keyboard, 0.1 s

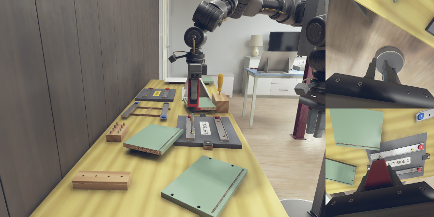R 117 208 852, 0 100 0, 9 0 100, 42. L 442 263 621, 0 100 0, -13 0 99, 20. Base. Camera 396, 0 30 96, 100 0 0

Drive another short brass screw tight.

R> x10
